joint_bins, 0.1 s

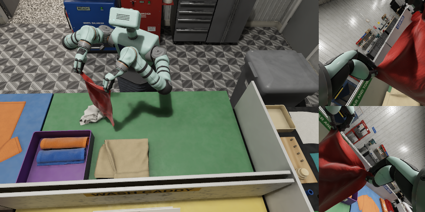R joints 115 35 -42 89 84 -116 84, 588 15 1236, 48 0 -88, 84 29 46, 1, tips 14 33 103, 18 46 104, 4 48 104. L joints 93 56 -19 101 88 -117 75, 607 202 1221, 46 -3 -89, -88 12 -46, 0, tips 13 -34 103, 18 -46 104, 3 -46 104. Torso joints 162. Base. Camera 1039 682 1953, -53 -24 -81, -47 88 5

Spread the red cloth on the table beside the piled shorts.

130 128 129 125 125 131 122 2 128 128 128 128 128 128 128 128 128 134 128 126 126 129 124 131 1 128 128 128 128 128 128 128 128 128 128 128 128 128
